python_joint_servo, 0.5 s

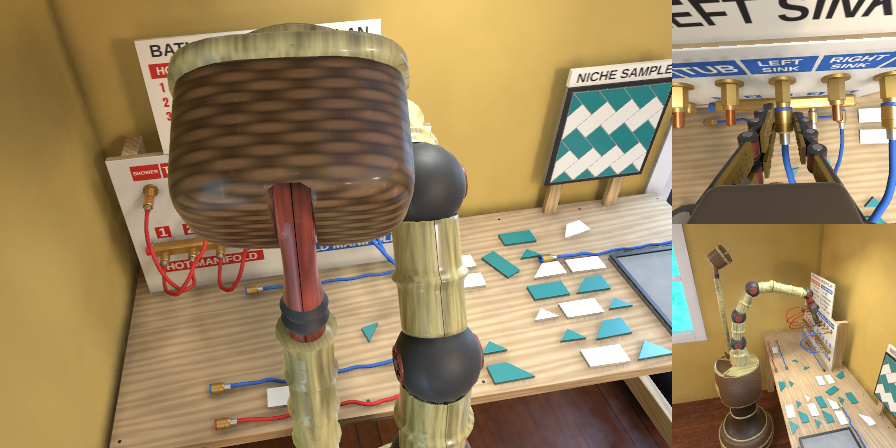R joints 12 7 14 83 0 54 0, 677 -134 344, 37 -8 -93, -21 -98 0, 22. Torso joints 176. Base. Camera -318 268 1057, 73 -27 -62, -37 -93 -3
arm.servo_j([0.208, 0.124, 0.239, 1.457, 0.003, 0.937, 0.008])
arm.gripper.move(0.022)
torso.move(0.176)
base.move(0.000, 0.000, 0.000)

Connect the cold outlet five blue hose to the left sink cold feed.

arm.servo_j([0.210, 0.111, 0.242, 1.469, 0.007, 0.927, 0.003])
arm.gripper.move(0.000)
